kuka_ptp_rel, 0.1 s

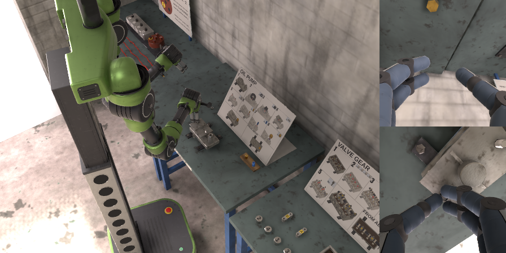R joints -51 11 78 11 -50 163, 397 194 933, 0 0 -100, -44 -90 0, 0, tips 0 -9 145, 12 6 145, -12 6 146. L joints 21 -14 125 -47 -87 -83, 399 446 1083, 39 27 -88, -44 89 8, 32, tips 0 25 145, 12 -24 147, -12 -24 147. Torso joints 820. Base. Camera 36 -1225 2517, 15 65 -75, 95 -30 -8

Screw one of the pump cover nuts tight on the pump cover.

R: PTP_REL {A1 1.39, A2 1.26, A3 -1.77, A4 6.66, A5 -5.24, A6 -12.98}
R: GRIP(5.8)
R: SET_thumb({thumb_x 0.0, thumb_y -2.2, thumb_z 0.1})
R: SET_index({index_x 0.0, index_y 2.1, index_z 0.0})
R: SET_middle({middle_x 0.0, middle_y 2.1, middle_z 0.1})
L: GRIP(32.1)
